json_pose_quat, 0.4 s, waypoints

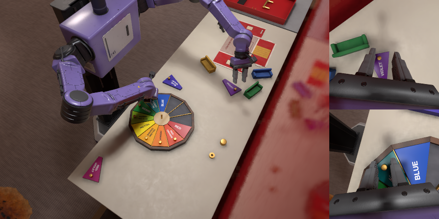R 322 -57 50, -20 38 -90, 89 45 0, 29. L 686 239 114, 31 -34 -89, -73 -68 0, 38. Base. Camera 755 -627 1029, -28 47 -84, 85 52 0
{"right": {"position": [0.322, -0.057, 0.050], "rotation": [0.187, -0.510, -0.832, -0.113], "gripper": 0.029}, "left": {"position": [0.686, 0.239, 0.114], "rotation": [0.094, 0.891, -0.389, 0.216], "gripper": 0.038}, "base": [0.000, 0.000, 0.000]}

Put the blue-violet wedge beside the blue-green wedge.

{"right": {"position": [0.325, -0.005, 0.102], "rotation": [0.175, -0.565, -0.797, -0.124]}, "left": {"rotation": [0.095, 0.890, -0.390, 0.216]}}
